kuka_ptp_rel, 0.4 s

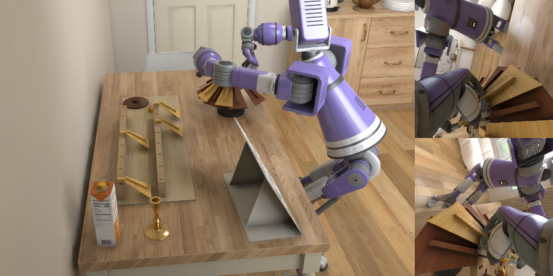R joints 122 60 -96 82 -42 91 37, 486 -237 176, 24 46 -85, -89 46 0, 0, tips 18 37 106, 19 55 108, 6 45 63, -10 43 55. L joints 123 8 -98 57 -37 85 41, 508 -97 176, 7 -53 -84, 99 13 0, 0, tips 19 -36 106, 19 -54 108, 7 -45 63, -10 -43 56. Torso joints 360. Base. Camera -398 1883 1147, 40 -77 -50, -89 -46 1

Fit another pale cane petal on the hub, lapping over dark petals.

R: GRIP(1.8)
R: SET_thumb({thumb_x -2.9, thumb_y -15.4, thumb_z 7.2})
R: SET_index({index_x -3.1, index_y 15.2, index_z 8.3})
L: PTP_REL {A1 0.06, A2 0.05, A3 0.02, A4 0.11, A5 0.02, A6 -0.01, A7 0.07}
L: GRIP(2.4)
L: SET_thumb({thumb_x -1.1, thumb_y 16.0, thumb_z 8.1})
L: SET_index({index_x -1.8, index_y -15.2, index_z 9.3})
